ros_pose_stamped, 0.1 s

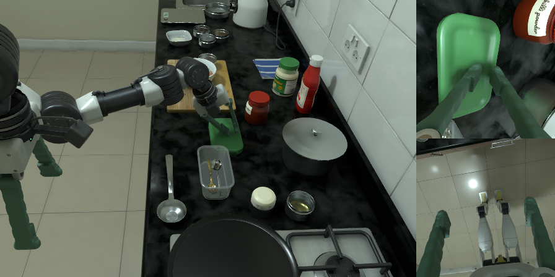R 433 11 304, 0 0 -100, 0 -100 0, 124. L 821 499 39, 52 6 -85, 85 -1 52, 15. Camera 640 -357 765, 10 74 -66, 100 -8 6
right_pose: {position: {x: 0.4329, y: 0.0113, z: 0.3035}, orientation: {x: 1.000, y: 0.001, z: 0.001, w: 0.000}}
right_gripper: {position: 0.1240}
left_pose: {position: {x: 0.8215, y: 0.4990, z: 0.0388}, orientation: {x: 0.678, y: 0.683, z: 0.212, w: 0.172}}
left_gripper: {position: 0.0153}

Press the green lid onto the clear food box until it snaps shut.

right_pose: {position: {x: 0.4332, y: 0.0117, z: 0.3035}, orientation: {x: 1.000, y: 0.001, z: 0.001, w: 0.001}}
left_pose: {position: {x: 0.7857, y: 0.5022, z: 0.0338}, orientation: {x: 0.679, y: 0.683, z: 0.209, w: 0.168}}
left_gripper: {position: 0.0160}
